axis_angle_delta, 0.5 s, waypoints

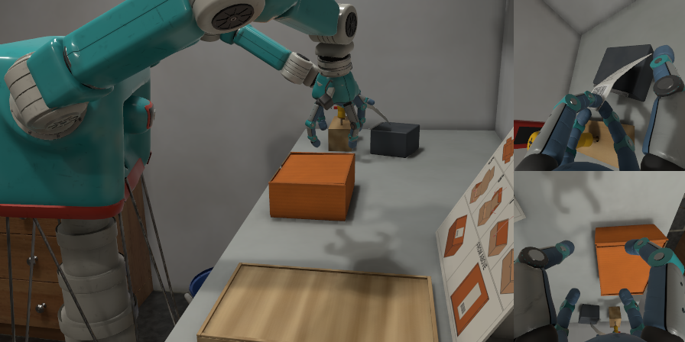R 530 -84 198, 8 24 -97, -43 88 18, 80, tips 0 -46 123, 47 0 123, 0 47 123, -46 0 123. L 681 460 165, 84 27 -48, 32 -95 1, 90, tips 0 80 120, 4 0 121, 0 -24 123, -5 0 121. Base. Camera 354 -1105 447, 2 96 -30, 100 -3 -4

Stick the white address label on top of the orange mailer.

right position: 0.0 0.0 0.0; gripper: 8.0; index: 0.0 0.0 0.0; middle: 0.0 0.0 0.0; ring: 0.0 0.0 0.0
left position: -0.5 -2.2 1.8; rotation: 0.19 0.98 -0.07 0.1; gripper: 9.0; thumb: 0.0 0.0 0.0; index: -1.3 0.0 -0.9; middle: 0.0 0.0 0.0; ring: 1.3 0.0 -0.9
